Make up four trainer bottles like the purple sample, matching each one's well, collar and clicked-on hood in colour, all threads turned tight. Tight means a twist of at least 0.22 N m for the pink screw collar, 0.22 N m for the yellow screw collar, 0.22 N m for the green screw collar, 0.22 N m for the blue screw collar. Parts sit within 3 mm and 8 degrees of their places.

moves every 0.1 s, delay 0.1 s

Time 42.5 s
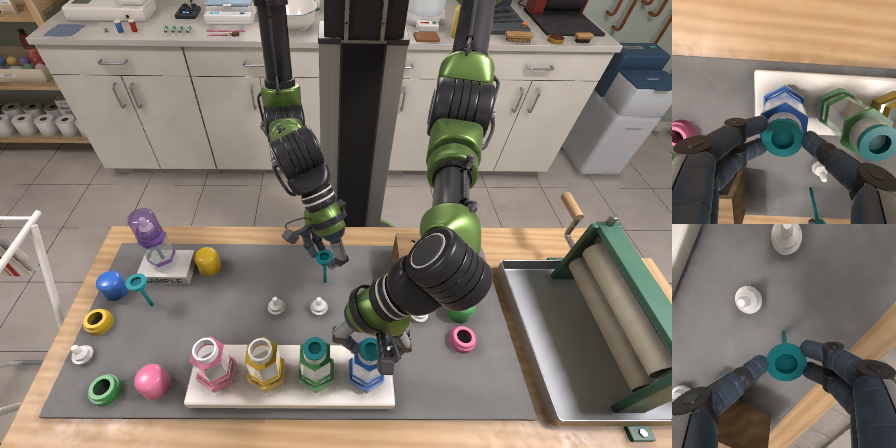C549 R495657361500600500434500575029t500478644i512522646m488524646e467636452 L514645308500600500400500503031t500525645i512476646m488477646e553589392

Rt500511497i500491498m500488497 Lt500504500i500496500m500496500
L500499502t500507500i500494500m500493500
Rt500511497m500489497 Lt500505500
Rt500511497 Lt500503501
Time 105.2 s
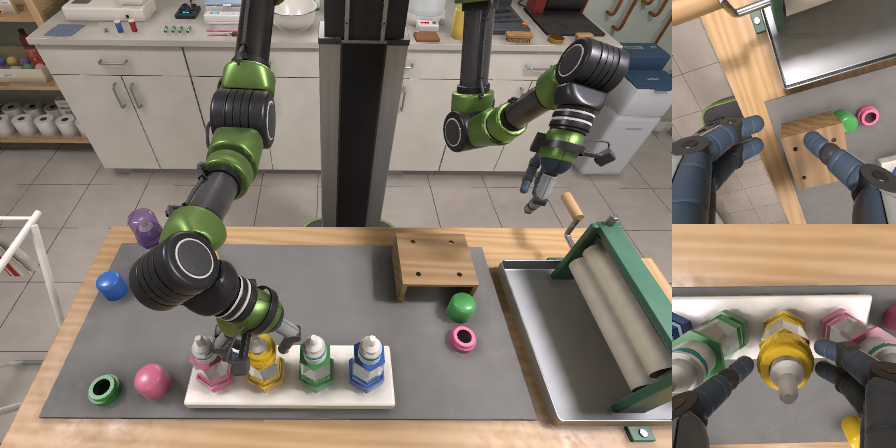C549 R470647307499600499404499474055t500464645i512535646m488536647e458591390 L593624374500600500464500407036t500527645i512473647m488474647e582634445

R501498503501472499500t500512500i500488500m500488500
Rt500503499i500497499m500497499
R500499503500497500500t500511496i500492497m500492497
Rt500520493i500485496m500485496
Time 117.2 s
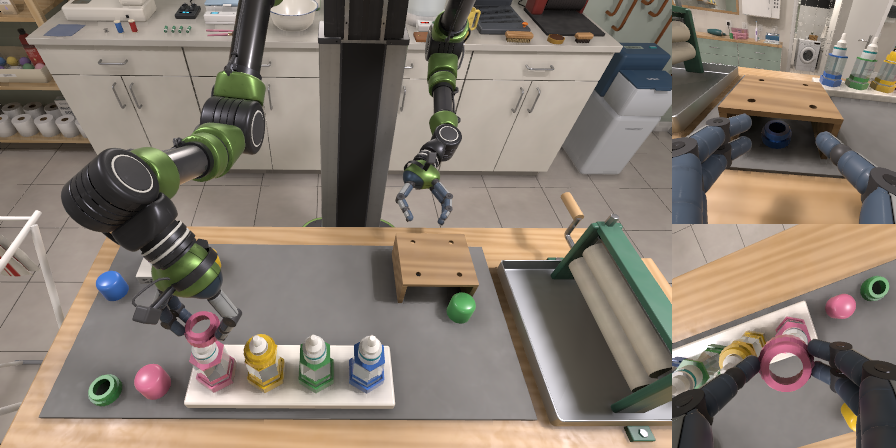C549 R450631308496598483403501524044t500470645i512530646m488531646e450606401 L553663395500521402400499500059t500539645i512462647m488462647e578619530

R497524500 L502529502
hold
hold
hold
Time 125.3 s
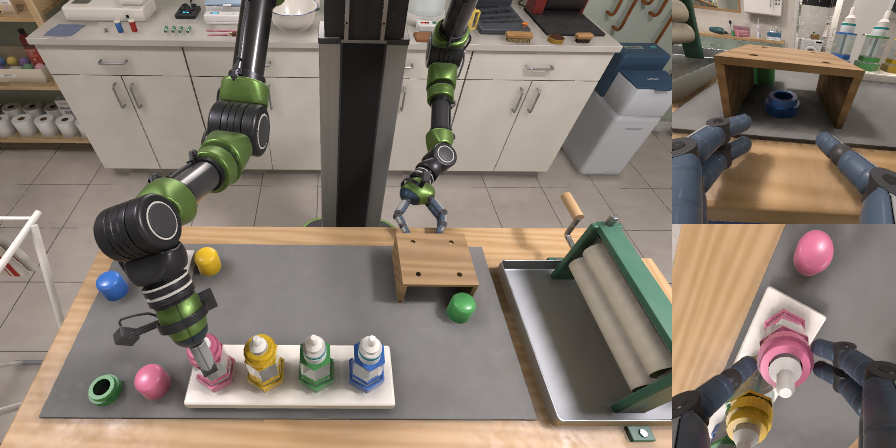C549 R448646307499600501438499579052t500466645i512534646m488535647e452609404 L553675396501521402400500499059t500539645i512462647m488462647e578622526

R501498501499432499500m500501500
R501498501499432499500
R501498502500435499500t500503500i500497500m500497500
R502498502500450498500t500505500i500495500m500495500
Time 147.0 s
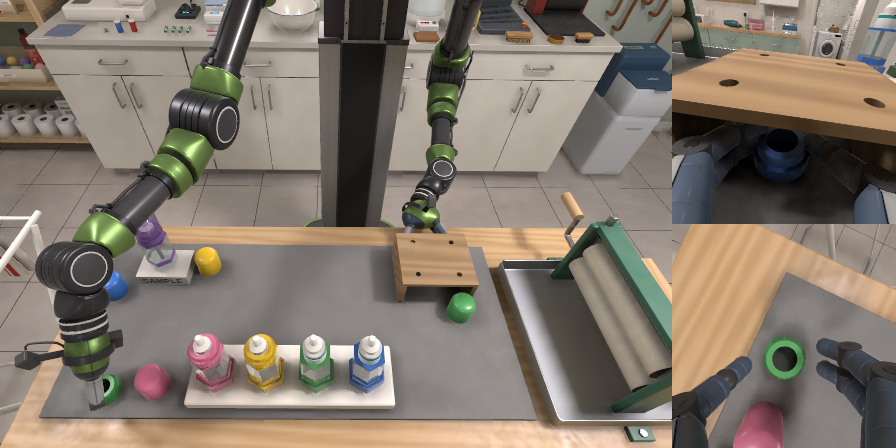C549 R397667300468594488450494586059t500461645i512538647m488538647e437603403 L555675373511526404401500489034t500525644i512480644m488467647e578631509

Lt500489497i500501500m500520495
Lt500492498i500496501m500518496
Lt500495500i500494502m500516497
Lt500496500i500494502m500514497
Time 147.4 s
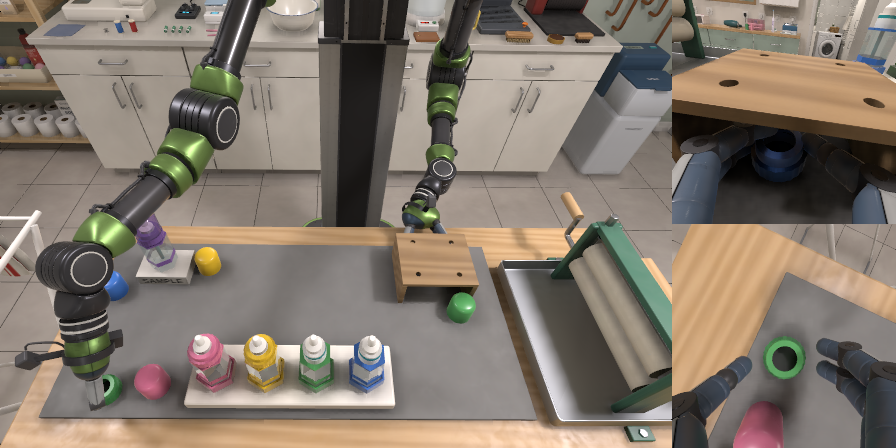C549 R397667300468594488450494586059t500461645i512538647m488538647e437603403 L555675373511526404401500489031t500524644i512485643m488466647e578631510

Lt500496500i500495502m500513498
Lt500496499i500496501
R501499500 Lt500496499m500511498
Li500498500m500510498
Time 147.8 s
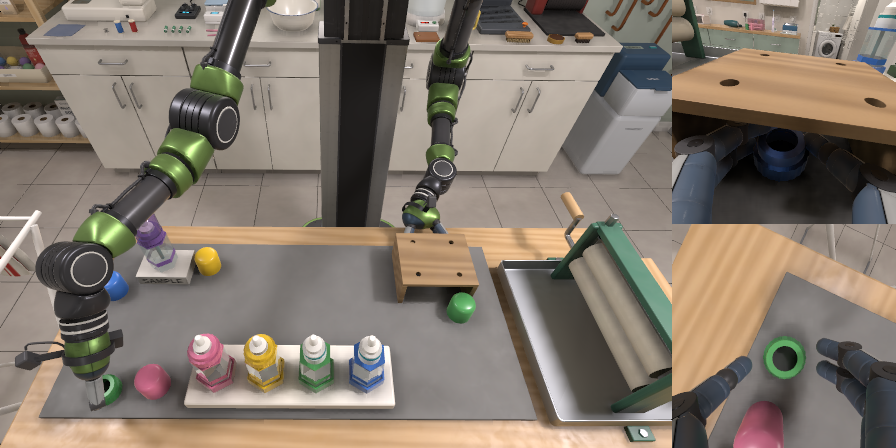C549 R397667300468594488450494586059t500461645i512538647m488538647e437603403 L555675373511526404401500489036t500527645i512479645m488468647e578631510

Lm500512497
R500498500 Lt500494499m500513497
Lt500493499i500501500
Lt500491498i500502500m500514497
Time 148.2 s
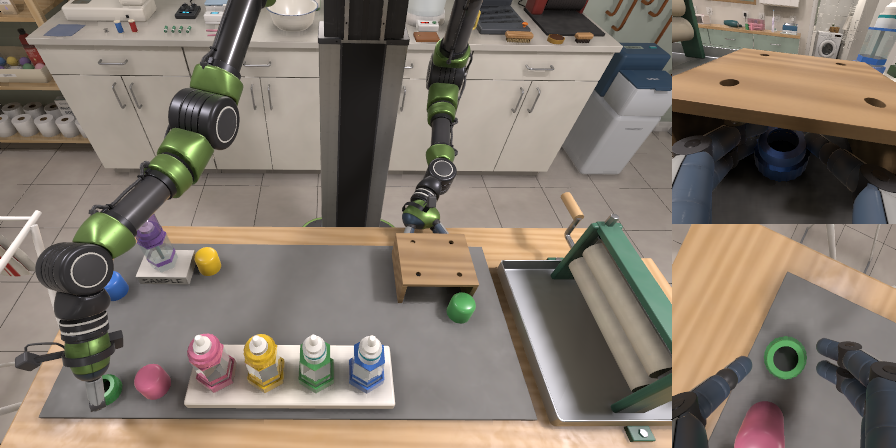C549 R397667300468594488450494586059t500461645i512538647m488538647e436602402 L555675373511526404401500489037t500527645i512478645m488468647e578631510

R501499501
R501499501 Lm500512498
R501503502 L500500503t500493499m500511498
R502511502500501501500 L500500507t500494499i500499500
R502518503 L500500514t500495499i500498500m500510498
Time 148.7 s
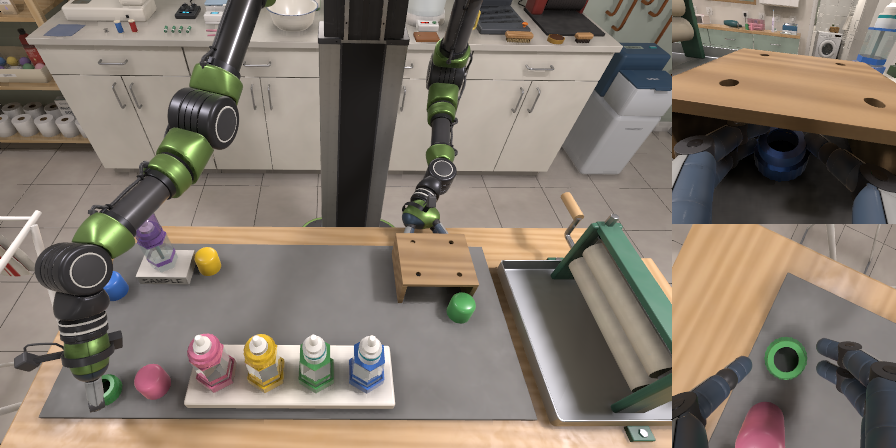C549 R397667300468594488450494586059t500461645i512538647m488538647e436602402 L555675373511526404401500489036t500527645i512479645m488468647e578631510

R502523503 L501500521t500496499
R501521502t500508500i500492500m500492500 L501500527i500498500m500509498
R501518502t500502500i500498500m500498500 L501500530m500510498
R501512501t500510499i500492499m500492499 L501499529t500494499i500500501m500512498
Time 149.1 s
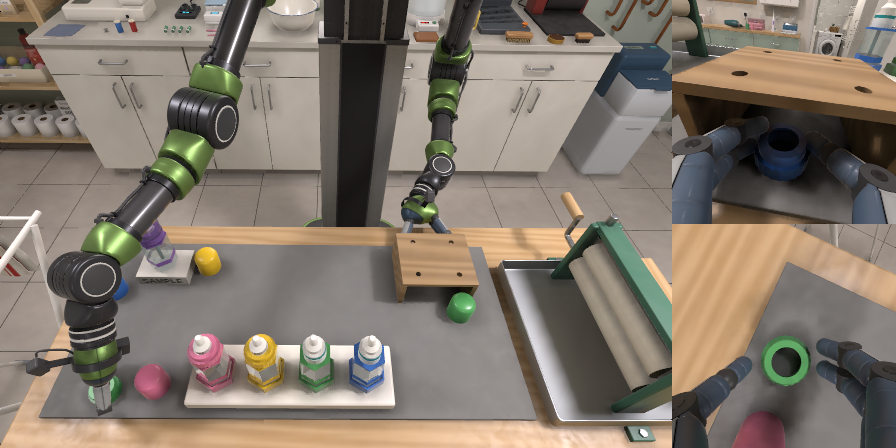C549 R398673300467594489450493587057t500462645i512537647m488537647e437601401 L555675379511526404401500489037t500527645i512478645m488468647e580629514

Rt500504500i500495500m500495500 L501500524t500492498i500502500m500513497
Rt500504500m500495500 L501500517t500496499i500501500m500506499
Rt500499500i500496500m500501500 Lt500500499i500500499m500499500
Rt500506499i500496499m500495499 Lt500502500i500497500m500498500
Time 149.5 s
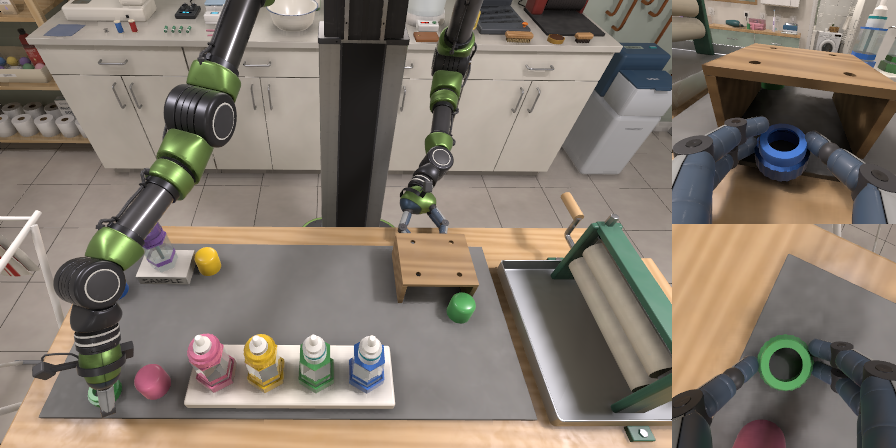C549 R398676300467594488450493587046t500468645i512530647m488532647e436600400 L555675387511526404401500489037t500528645i512478645m488468647e583625520

Rt500516496i500489497m500488497 Lt500503500i500496500m500497500
Rt500524492i500483495m500480495 Lt500504500i500495500m500496500
Rt500524492i500482495m500480495 Lt500508501i500490501m500493500
Ri500482495m500479494 Lt500507500i500490501m500496500
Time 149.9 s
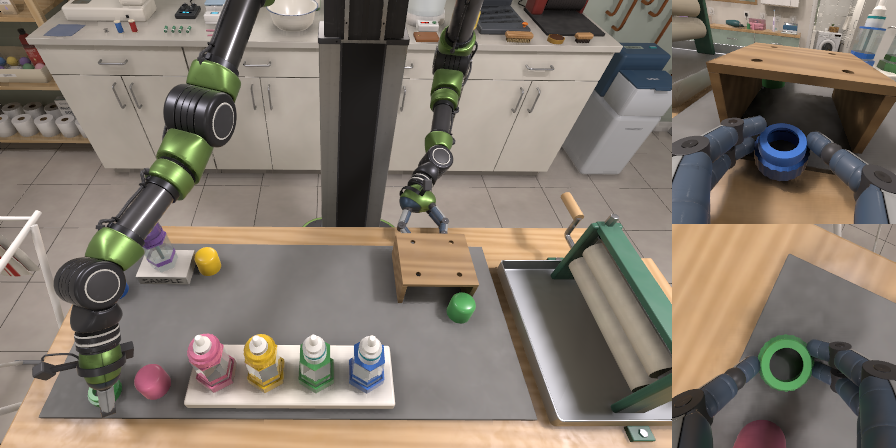C549 R398676300467594488450493587042t500471644i512528646m488531646e436599400 L555675387511526404401500489045t500531645i512474645m488465647e583625520

L500499501i500492501m500500499
hold
Ri500483496 Li500497500m500502500
hold
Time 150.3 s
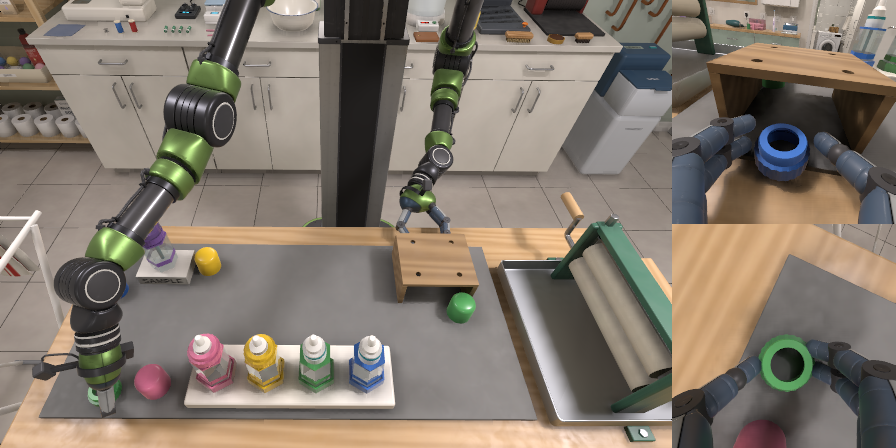C549 R398676300467594488450493587041t500471644i512528645m488531646e436599400 L555675387511526404401500489056t500537645i512465646m488463646e584625520

hold
R501490502 L500497507
R501476502 L498493513500500501500
R501453502 L493483517500502502500
R500434502 L487474516500504505500
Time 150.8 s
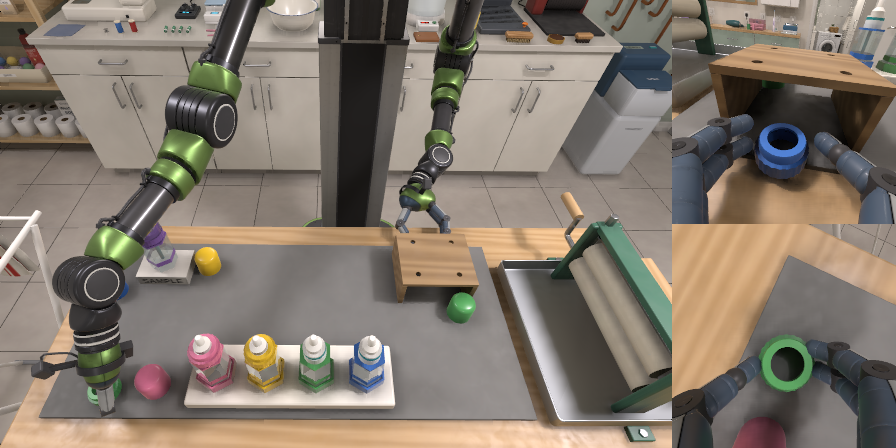C549 R398673300467594488450493587041t500471644i512527646m488531646e437602402 L554674389511526404401500489056t500537645i512464646m488464647e586623522

R501422503 L478462507499508508500
R501417503500500500500 L470454497500511510500t500501500m500499499
R506420503500498500500 L463449489502514511500
R513427503500495500500 L460448487504516511500i500499500m500499500
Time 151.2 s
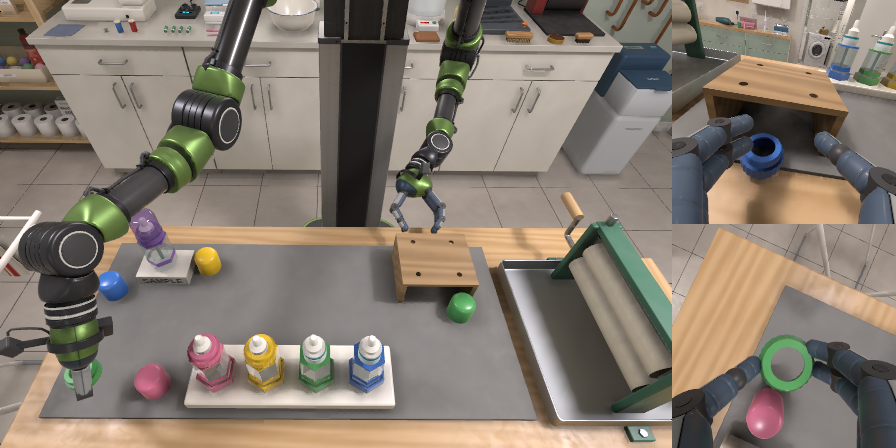C549 R398649300467594488450494586041t500471644i512527646m488531646e437604403 L547662391500526403400491497057t500538645i512464646m488464646e589622523

R532444504500488500500 L460451489507518510500
R552461506501481500500 L462456492511518507500t500501500
R569477507501475500500 L466465495515518504500
R578486508501471500500 L472474497520516500500
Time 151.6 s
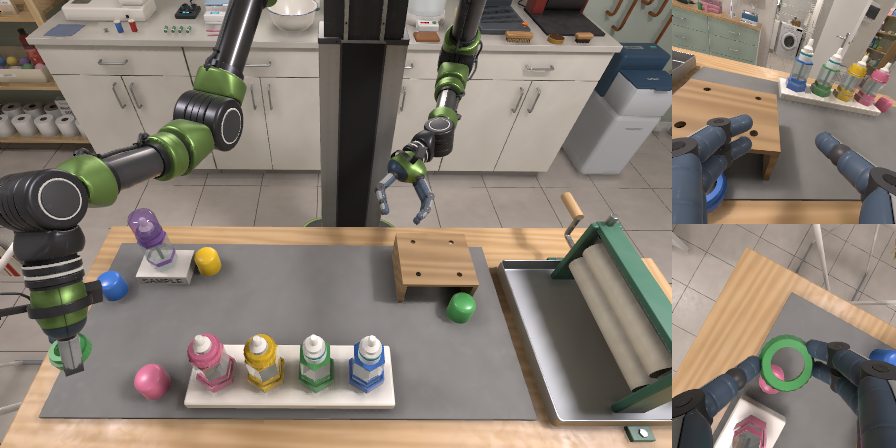C549 R408632301469594483439494579041t500471644i512527646m488531646e441605403 L533647387479532408403481515058t500538645i512463646m488463647e586626518

R583491508500469500500 L483488499524513496500
R585493508500468500500 L494501500528508492500
R585494508500468500500 L508515502531502489500
R585494508501468500500 L520523503533496486500
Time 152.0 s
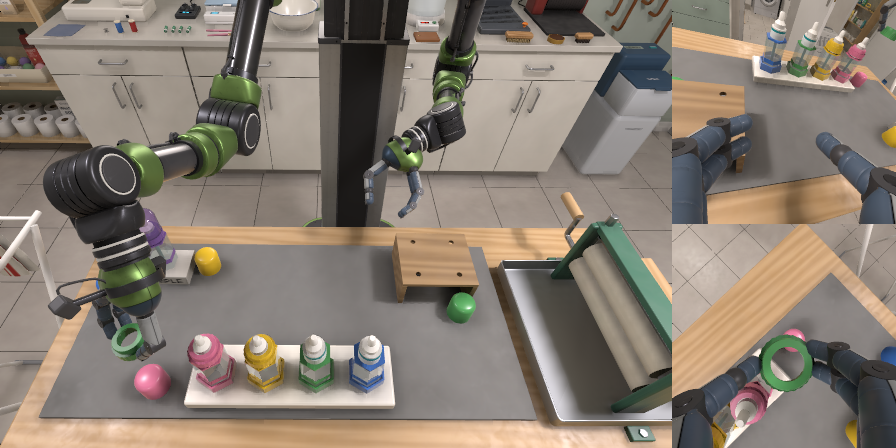C549 R434629303475593474417493555041t500471644i512527646m488531646e450610406 L527644387469555422405480523059t500539645i512463646m488463647e581632507

R585494508501468499500 L531529505532489485500
R585494508501468499500 L539531506531484484500
R585494508500468499500 L544531507529479484500
R584494508500468499500 L546529508526477485500
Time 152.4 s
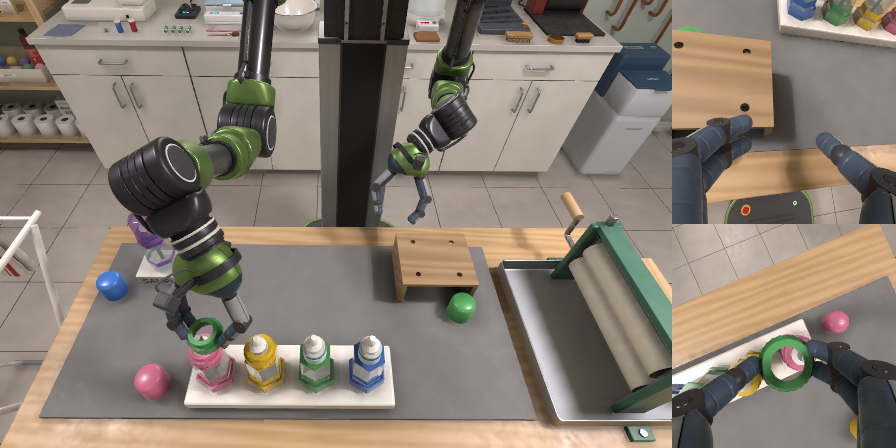C549 R461627306486594468403493523041t500471644i512527646m488531646e458611405 L537654388487582444401489507059t500539645i512463646m488463647e578635499

R581497508500470500500 L542528507521477487500
R574503508500472500500 L535527505516480490500
R556518506500479500500 L524524501510486493500
R537532504500486499500 L515520499
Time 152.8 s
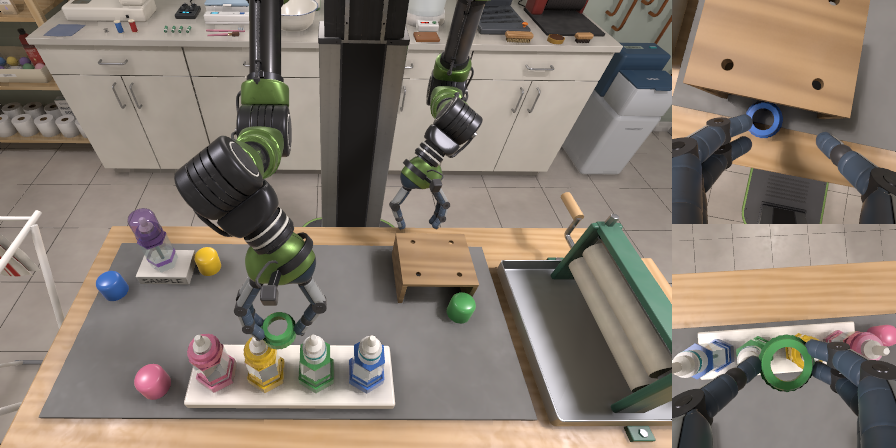C549 R483627308495593465400493494041t500471644i512527646m488531646e465610404 L549662390508592463401502485059t500539645i512463646m488463647e577636495

R519538503501492499500 L507513499
R508535502
R502523502
hold
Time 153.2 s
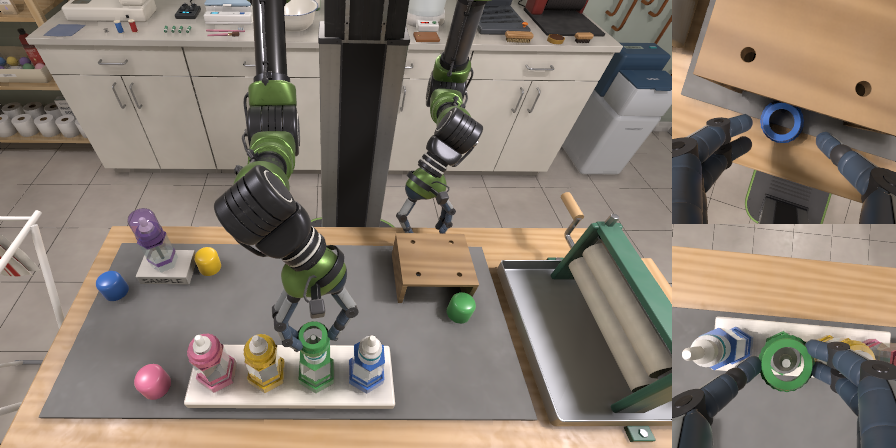C549 R493638309500594465402493481041t500471644i512527646m488531646e468612407 L553667390513594468403506478059t500539645i512463646m488463647e577636495

hold
L500500501
hold
hold
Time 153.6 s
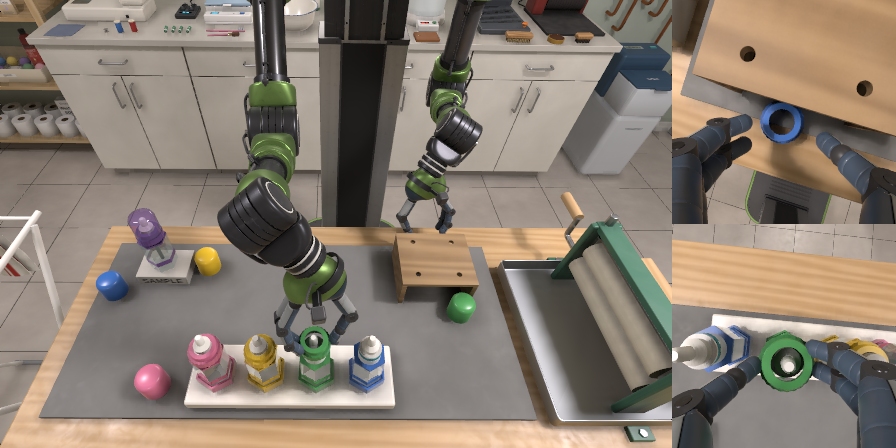C549 R493640309501594465402494481041t500471644i512527646m488531646e468613407 L553668390513594468403506478059t500539645i512463646m488463647e577636495

hold
hold
hold
R499500501
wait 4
R500500501
R501502501499500500500
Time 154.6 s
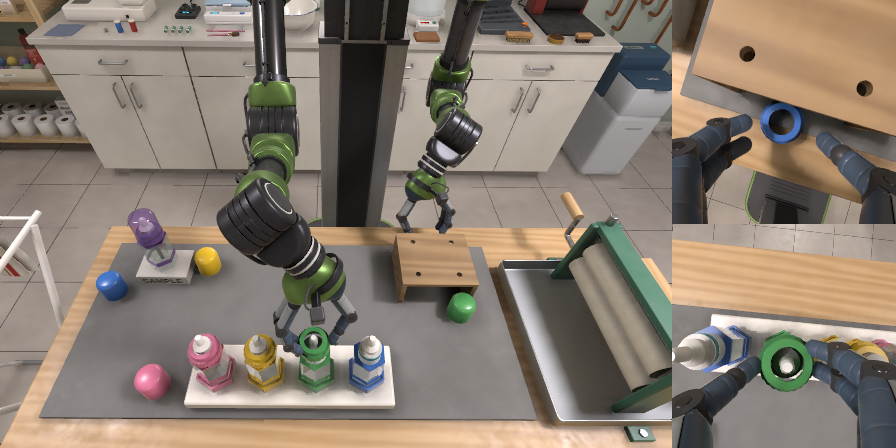C549 R492640309500594465402494481041t500471644i512527646m488531646e468613407 L553668390513594468403506478059t500539645i512463646m488463647e577636495

R501503501
R501504501
R500503501
R500504501
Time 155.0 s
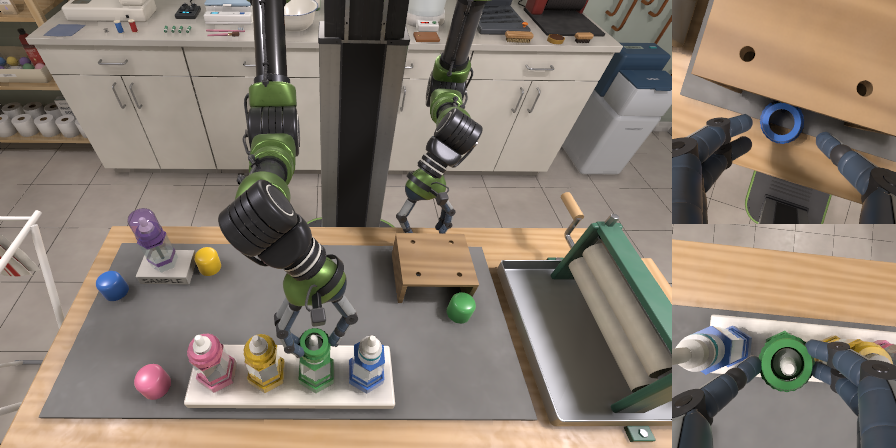C549 R493642309500594465402493481041t500471644i512527646m488531646e468613408 L553668390513594468403506478059t500539645i512463646m488463647e577636495

R500505501
R500505501
R500505501
R500505501
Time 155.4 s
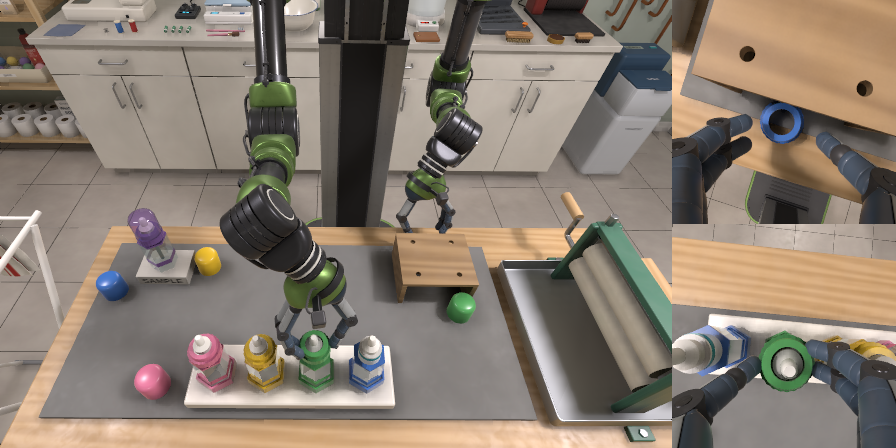C549 R493644309500594465402493481041t500471644i512527646m488531646e468613408 L553668390513594468403506478059t500539645i512463646m488463647e577636495

R500506501
R500505501
R500504501
hold
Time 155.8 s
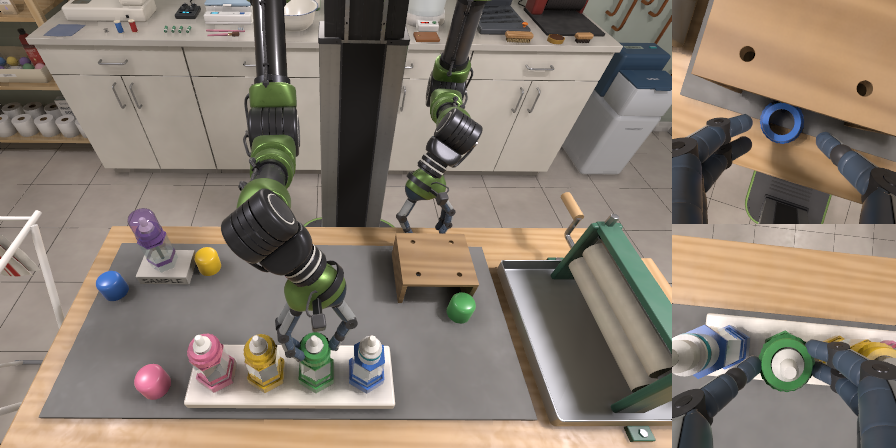C549 R493645308500594465402493481041t500471644i512527646m488531646e468614408 L553668390513594468403506478059t500539645i512463646m488463647e577636495

hold
Rt500517496i500487497m500483496
Rt500506499i500496499m500494499
Rt500499500i500501500m500501500
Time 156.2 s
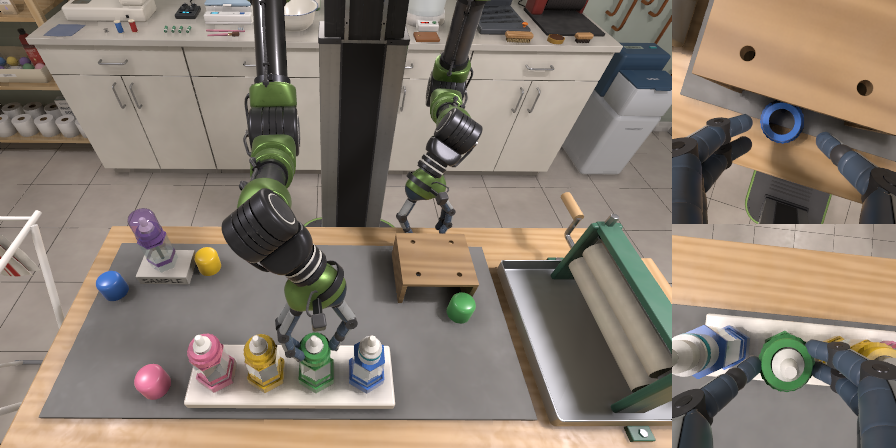C549 R493645308500593464402493481042t500471644i512527646m488531646e468614408 L553668390513594468403506478059t500539645i512463646m488463647e577636495

R500501502t500498500i500503501m500502500
Rt500497500i500504501m500503500
Rt500497500i500505501m500504500
Rt500492500i500512500m500509500
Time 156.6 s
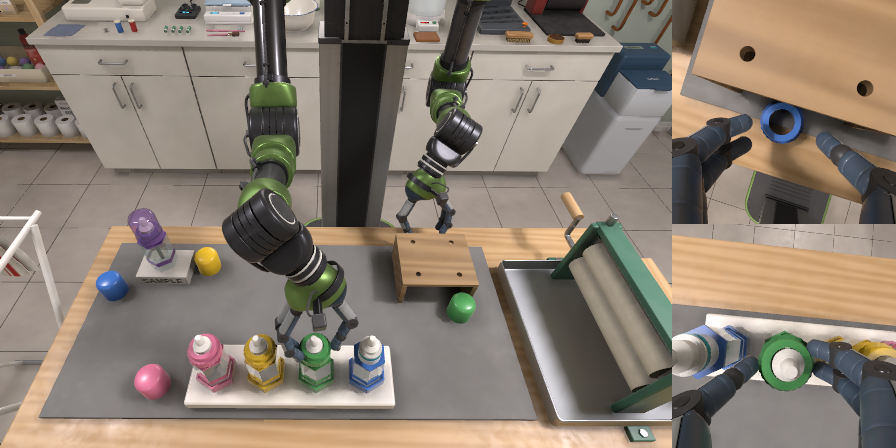C549 R493645309500593464402493481048t500468644i512530646m488535646e468614408 L553668390513594468403506478059t500539645i512463646m488463647e577636495

Rt500492501i500513501m500509500
Ri500513501m500508500
Ri500504500m500501500
Ri500499500m500497500
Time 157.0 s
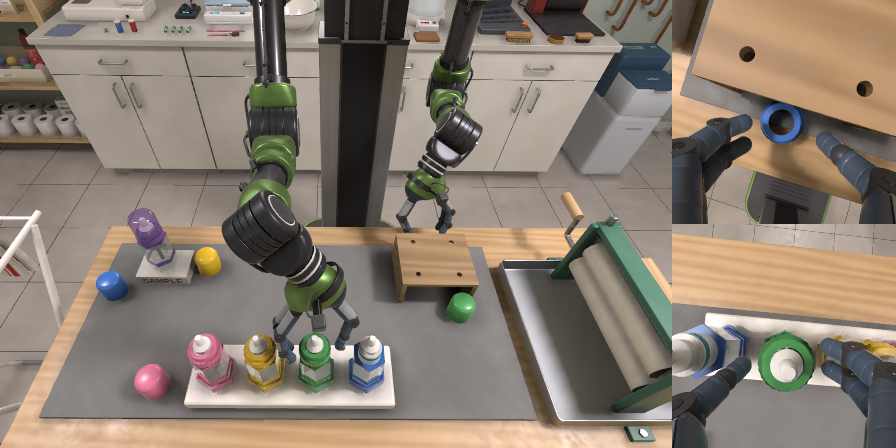C549 R493646309500594465402493481066t500460645i512543647m488543646e468614409 L553668390513594468403506478059t500539645i512463646m488463647e577636495

Ri500497500
hold
hold
R500498501501500500500i500499500
R500498500505496500500
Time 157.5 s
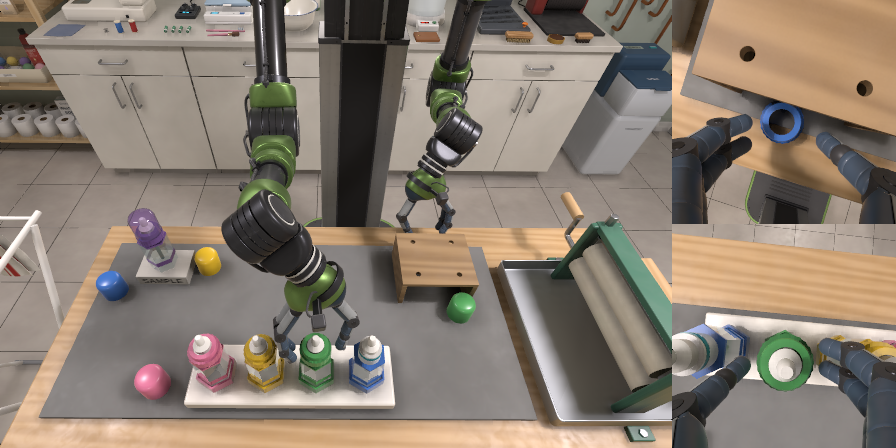C549 R493646309500594465402493481063t500460645i512540647m488540646e468614409 L553667390513594468403506478059t500539645i512463646m488463647e577636495

R500497499511492501500
R499497498518486502500
R499498498523482503500t500504500i500496500m500496500
R499498498524482503500t500510500i500489500m500489500
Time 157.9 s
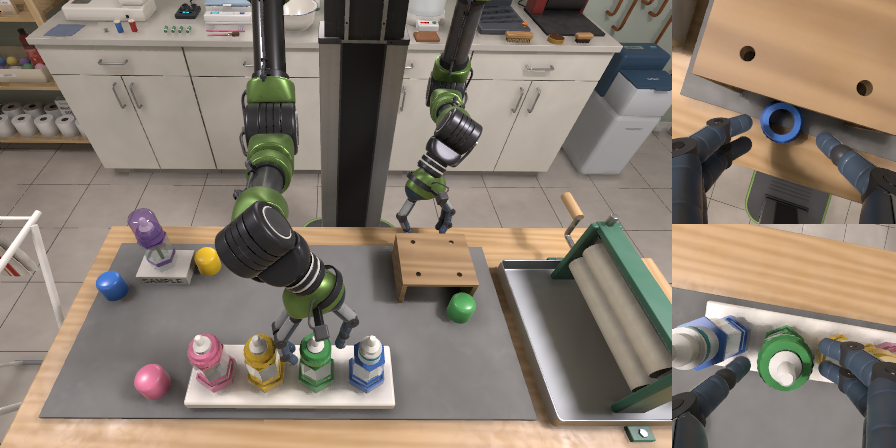C549 R493646308502598480405495468062t500460645i512539647m488539646e468604399 L553667390513594467403506478059t500539645i512463646m488463647e577636495

R499499500521484503500t500507500i500495500m500495500
R500498502514489503500t500502500
Rt500502500i500498500m500499500
Rt500512497i500490498m500491498
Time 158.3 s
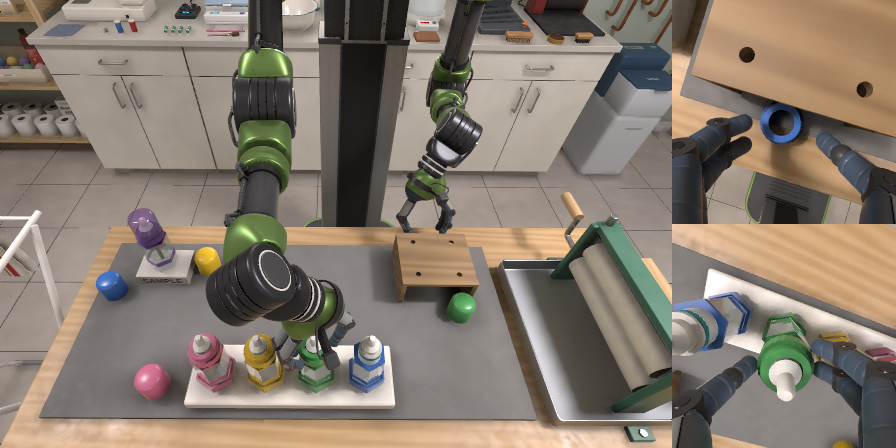C549 R493646308500600499411499455050t500466645i512534647m488534647e470585387 L553668390513594468403506478059t500539645i512463646m488463647e577636495

Rt500521494i500483496m500483496
Rt500524492i500481495m500480495
Rt500521493m500481496
R500499501500504500500t500520494
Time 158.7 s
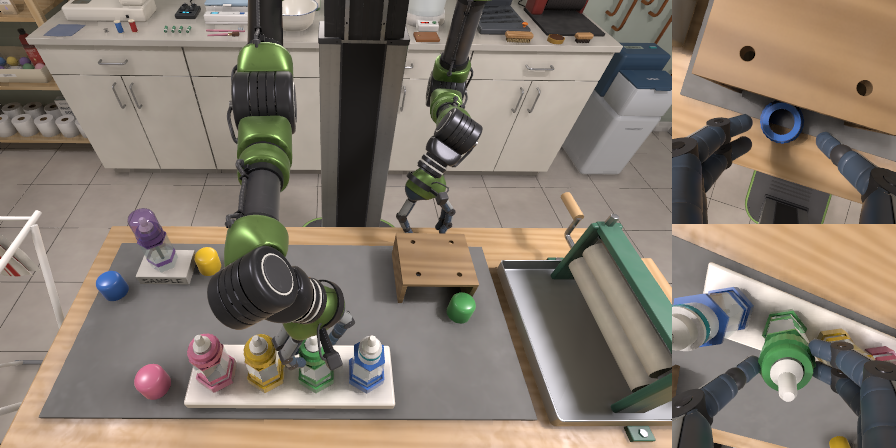C549 R493646308500600499411499454043t500471644i512530646m488531646e470584387 L553667390513594468403506478059t500539645i512463646m488463647e577636495

R500499501500523500500i500484496m500482496
R500499501500546500500t500518495m500483496
R499499502500563499500
R500499502499572499500t500517496i500485497m500484497
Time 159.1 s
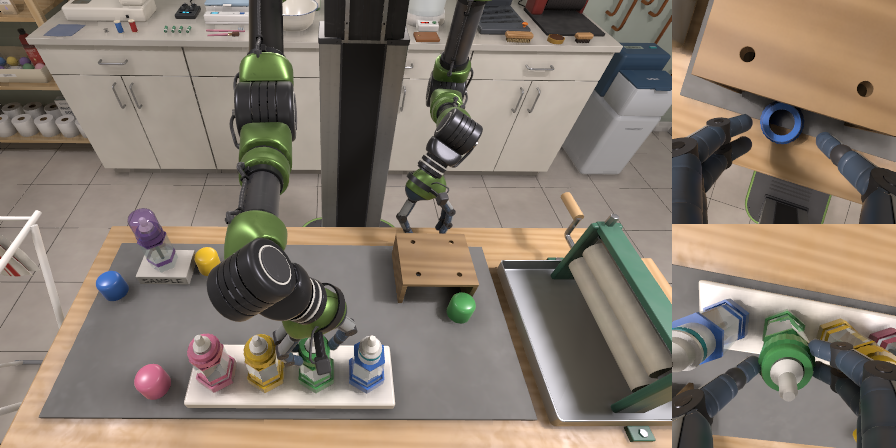C549 R492646308498600500402498481043t500471644i512530646m488531646e469590390 L553668390513594468403506478059t500539645i512463646m488463647e577636495

R500499502499575498500
R500499501499576499500i500486497
R500498501499576499500
R501498501499572499500t500516496i500488497m500486497
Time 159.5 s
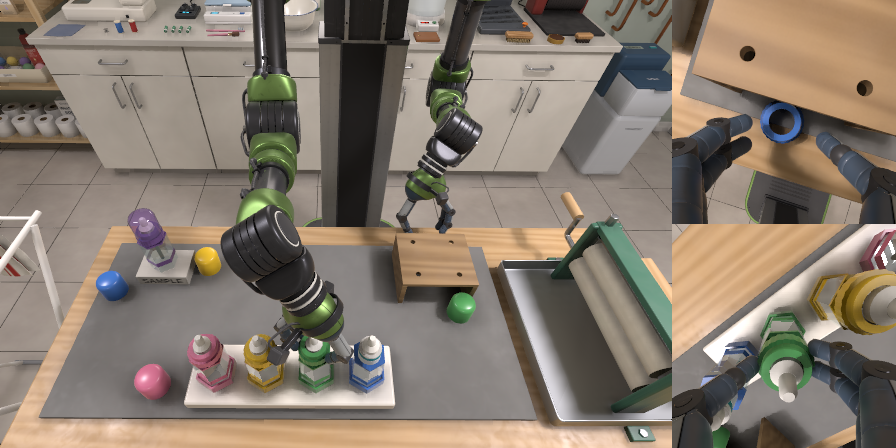C549 R492646308499600501419499558043t500470645i512530646m488531646e469606401 L553667390513594468403506478059t500539645i512463646m488463647e577636495

R501498500498552499500t500515496m500487497
R501498500498528500500t500511497i500491498m500490498
R501498500499508500500t500504499i500497499m500497499
R500498501499494500500t500499500i500501500m500501500
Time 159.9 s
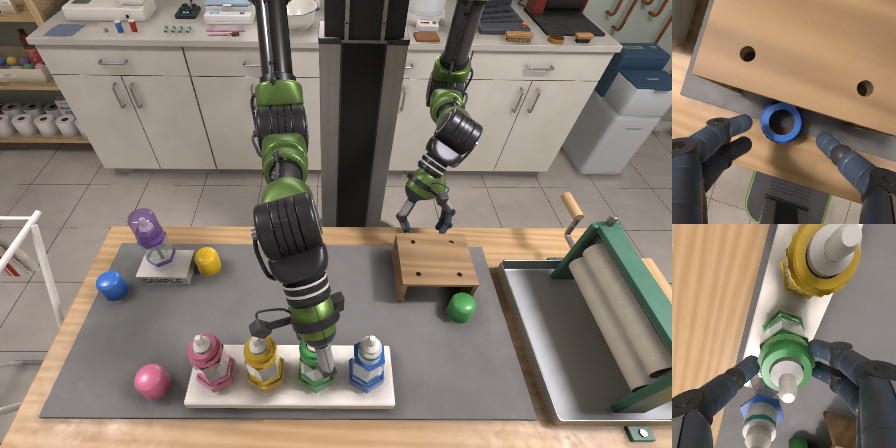C549 R492646308500600500460500592044t500470645i512530646m488531647e472612407 L553668390513594468403506478059t500539645i512463646m488463647e577636495

R500498501500474500500t500498500i500502500m500502500
R500499502500455500500t500497500i500503500m500503500
R500499502500440500500t500496500i500504500m500504500
R501499502499433500500t500495500i500504500
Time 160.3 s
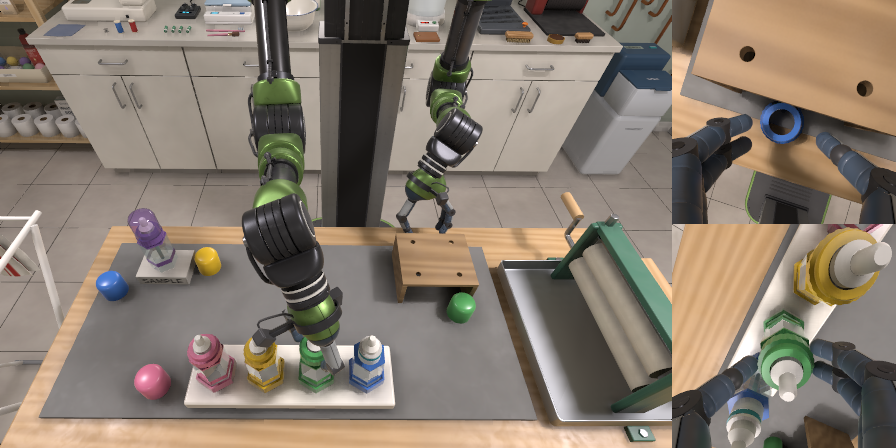C549 R492646308499600501429499570051t500466645i512533646m488534646e470609404 L553668390513594468403506478059t500539645i512463646m488463647e577636495

R501498501499430499500
R501498501500429499500t500498501
R501498501500428499500
R501498502500432498500t500504501i500496500m500496500
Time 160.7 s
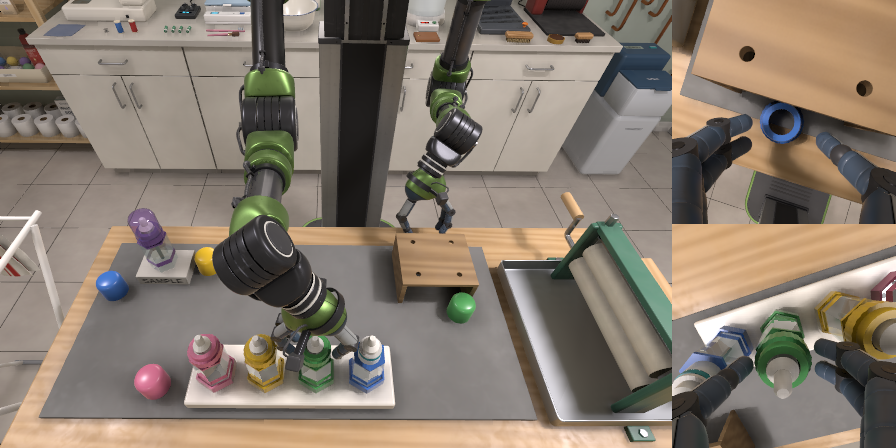C549 R492646308498600500400498501057t500462645i512536646m488536646e469598394 L553668390513594468403506478059t500539645i512463646m488463647e577636495

R501498503500449498500t500505500i500495500m500495500
R501498503501470498500t500505500
Rt500505500i500495500m500495500
R500499502500500500500t500504500i500498500m500498500
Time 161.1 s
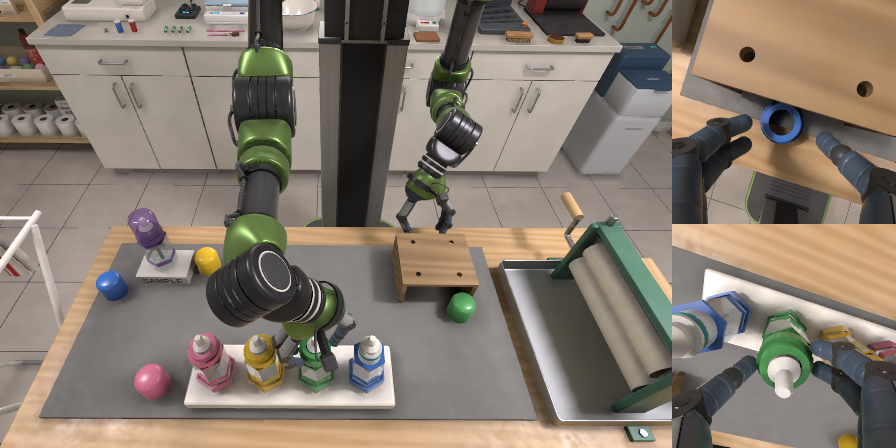C549 R493646308500600500409500459048t500467646i512532646m488532647e469587388 L553668390513594468403506478059t500539645i512463646m488463647e577636495

R500499501500523500500t500512497i500491498m500491498
R500500501500546500500t500521493i500485496m500484496
R499500501500564500500t500521493i500483496m500483496
R500499502500572499500m500483496
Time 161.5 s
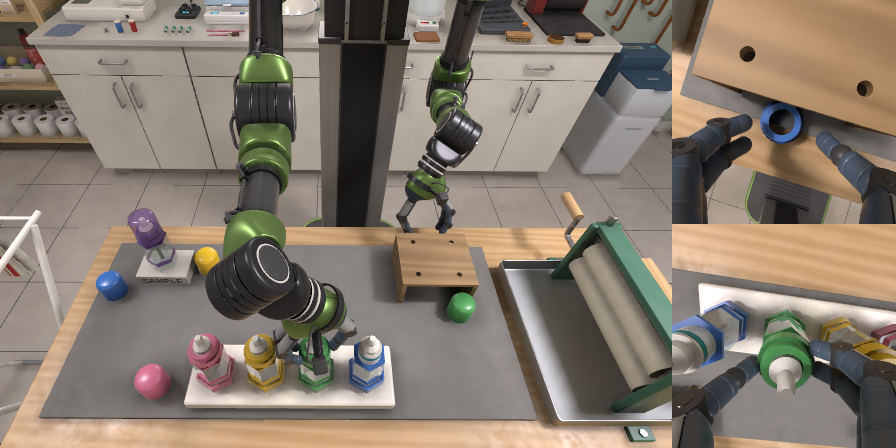C549 R492646308499600500400499493043t500471645i512530646m488531646e469596393 L553668390513594468403506478059t500539645i512463646m488463647e577636495

R500499502499575499500t500517495
R500499501499576499500t500516496i500485497m500484497
R500499500498576499500
R500499500498573499500t500516496i500487497m500486497
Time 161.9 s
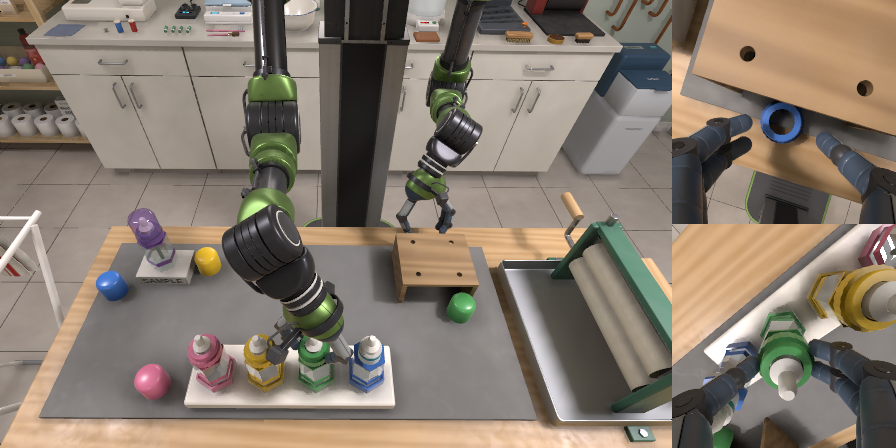C549 R492646308499600501427499569043t500470645i512530646m488531647e470609403 L553668390513594468403506478059t500539645i512463646m488463647e577636495

R501499500498552500500t500515496
Rt500511498i500491498m500490498
R500498500499509500500t500504499i500497499m500496499
R500498500499495500500t500499500i500501500m500501500
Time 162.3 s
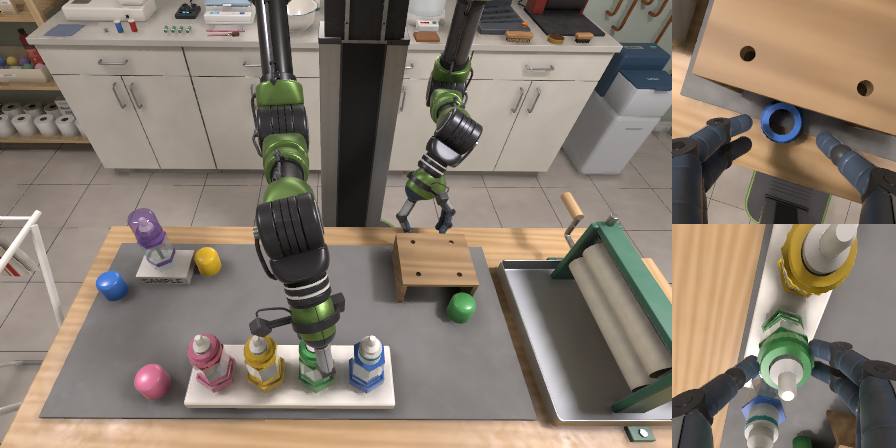C549 R492646308500600500463500593044t500470645i512530646m488531647e473612407 L553668390513594468403506478059t500539645i512463646m488463647e577636495

R500498501499474500500t500498500i500502500m500502500
R500498502500453501500t500497500i500503500m500503500
R500498502500438501500t500496500i500504500m500504500
R501498501500431500500t500495500i500504500m500504500
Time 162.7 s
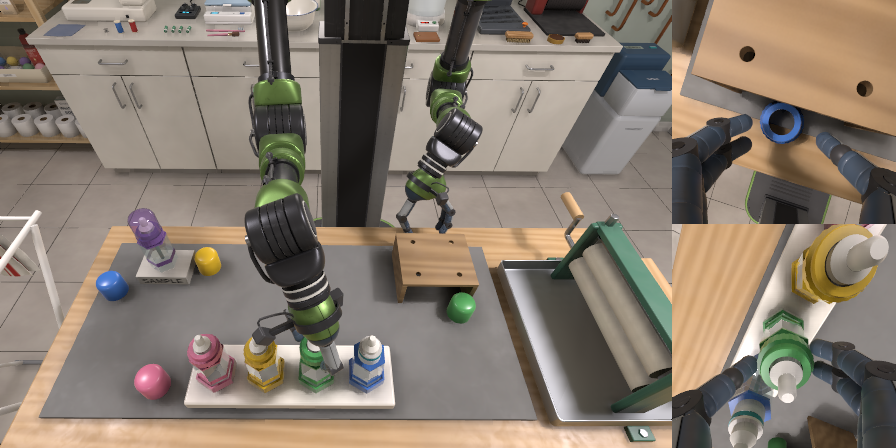C549 R492646308499600500437499578049t500467645i512533646m488533647e471611406 L553668390513594468403506478059t500539645i512463646m488463647e577636495

R501499501500428499500
R501499501500427498500m500501500
R501498501500427498500
R501497502500431498500t500504500i500496500m500496500
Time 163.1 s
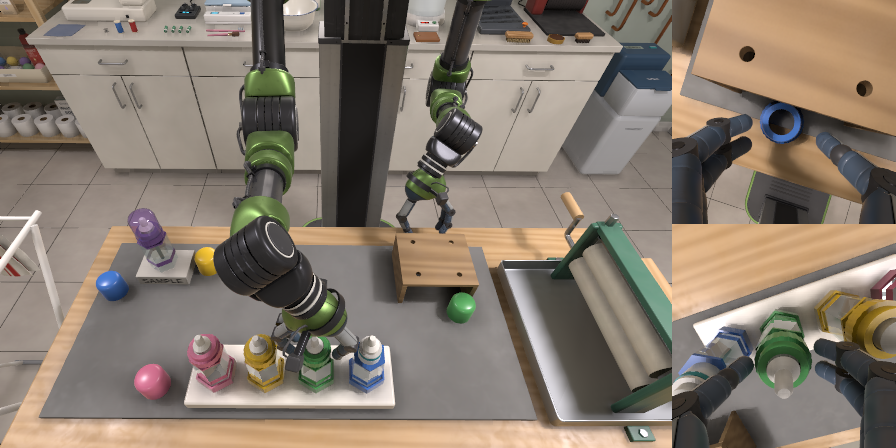C549 R492646308498600500400498501057t500463645i512536646m488536647e469598394 L553668390513594468403506478059t500539645i512463646m488463647e577636495

R501497503500448498500i500495500m500495500
R501498503500469498500t500505500m500495500
Rt500505500i500495500m500495500
R500499502500500500500t500501500i500499500m500499500
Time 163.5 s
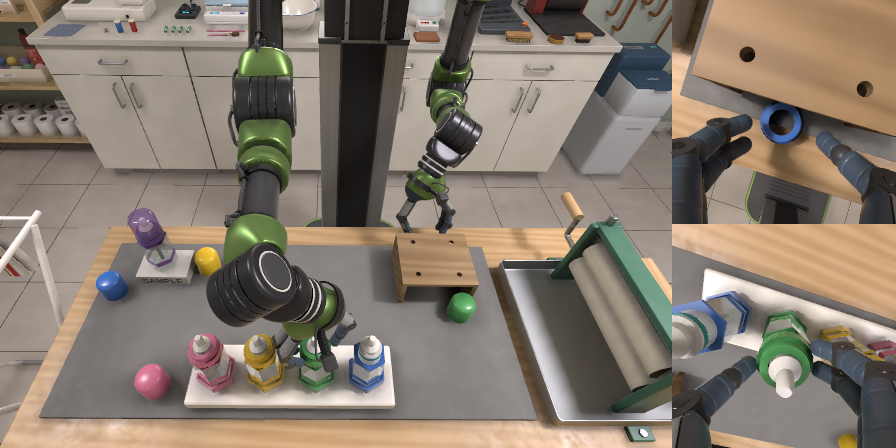C549 R493646308500600499409500458047t500467645i512531646m488532647e469586388 L553668390513594468403506478059t500539645i512463646m488463647e577636495

R499500501500523500500t500509499i500493499m500493499
R500500501500546500500t500518495i500486497m500486497
R500500501500564500500t500524492i500481495m500481495
R500499501500572499500t500521494i500483496m500484496
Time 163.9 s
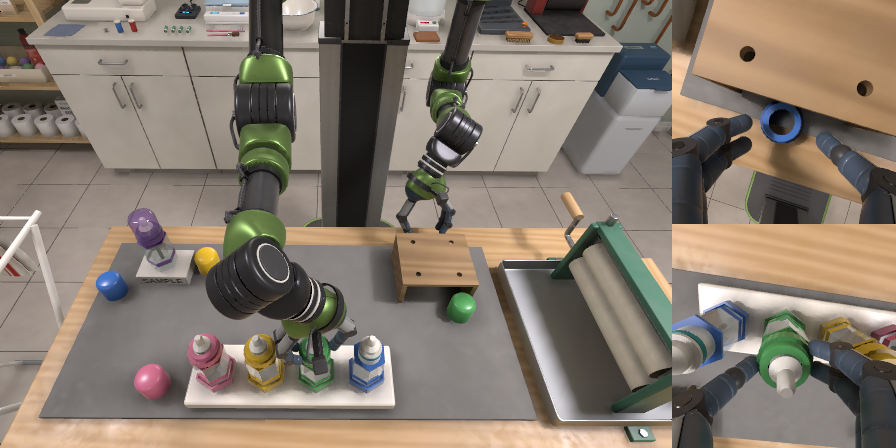C549 R492646308499600500400499493043t500470644i512530646m488530647e469596393 L553668390513594468403506478059t500539645i512463646m488463647e577636495

R500499501499575499500t500519495m500483496
R500499501499576499500t500516496i500484496m500484496
R500499501499577499500t500515497i500485497m500486497
R500499500498573499500t500514497i500486497m500487497
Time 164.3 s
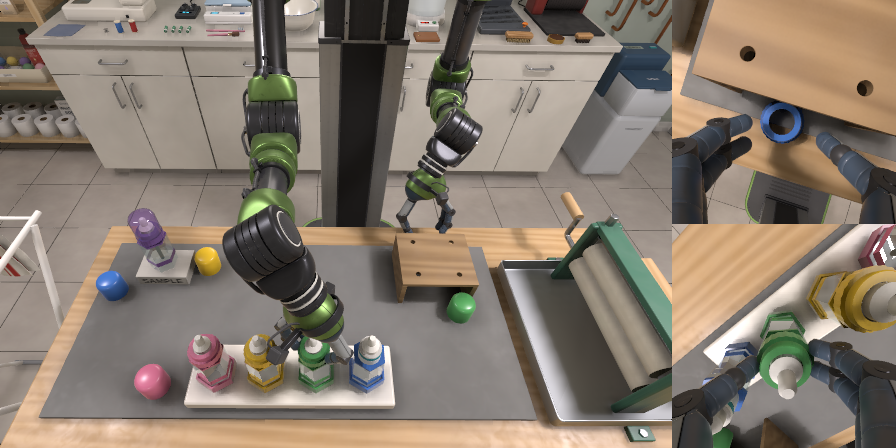C549 R492646308499600501420498561043t500470644i512530646m488530647e469606401 L553668390513594468403506478059t500539645i512463646m488463647e577636495

R501499500498552499500t500514497i500487497m500488497
Rt500511498i500491498m500491498
R500498500498509500500t500504499i500497499m500497499
R500498500499495501500t500499500i500501500m500501500
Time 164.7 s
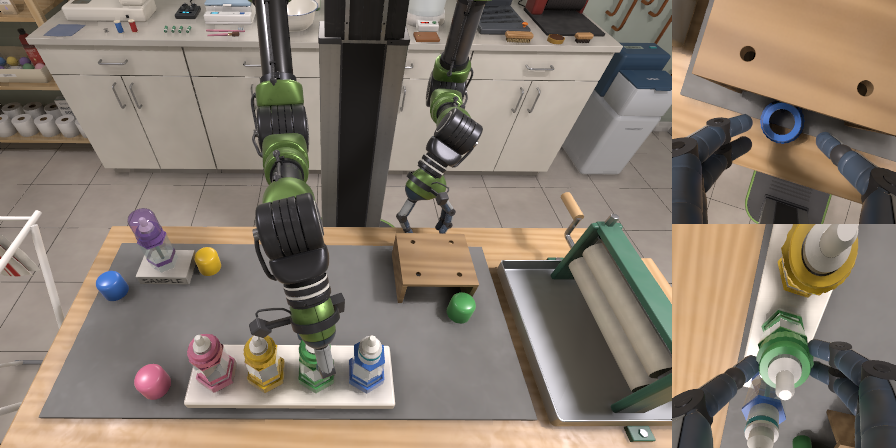C549 R492646308501600500464500593044t500469645i512530646m488530647e473612407 L553668390513594468403506478059t500539645i512463646m488463647e577636495

R500498501500474501500t500498500i500502500m500502500
R500499502500453501500t500497500i500503500m500503500
R500499502500438500500t500496500i500504500m500504500
R500499501500431499500t500495500i500505500m500506500
